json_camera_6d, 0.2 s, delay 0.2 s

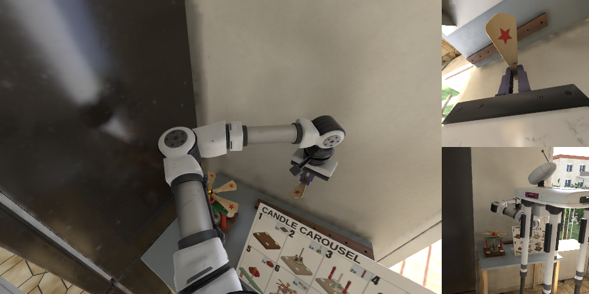R 300 116 545, 17 69 71, -72 -40 57, 11. Base. Camera 1484, 0 -81 -58
{"arm": {"position": [0.300, 0.116, 0.545], "rotation": [-0.676, 0.604, -0.423, -0.717, -0.403, 0.569], "gripper": 0.011}, "base": [0.000, 0.000, 0.000]}

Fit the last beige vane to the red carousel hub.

{"arm": {"position": [0.178, 0.103, 0.540], "rotation": [-0.766, 0.541, -0.347, -0.614, -0.458, 0.643], "gripper": 0.000}, "base": [0.000, 0.000, 0.000]}
